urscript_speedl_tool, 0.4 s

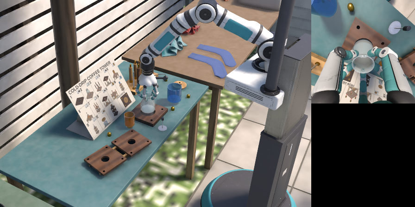R -38 1305 1860, 0 100 0, -80 0 -60, 46, tips 0 -31 147, 30 -10 146, 18 25 146, -18 25 146, -29 -9 146. Base. Camera 1438, 0 59 81, 100 0 0

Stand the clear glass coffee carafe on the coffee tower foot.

speedl(in_tool([0.002, -0.001, 0.009, 0.00, 0.00, 0.00]), a=5)
rq_move(204)
set_thumb([0.000, 0.000, 0.000])
set_index([0.000, 0.000, 0.000])
set_middle([0.000, 0.000, 0.000])
set_ring([0.000, 0.000, 0.000])
set_little([0.000, 0.000, 0.000])
set_base([0.000, 0.000, 0.000])
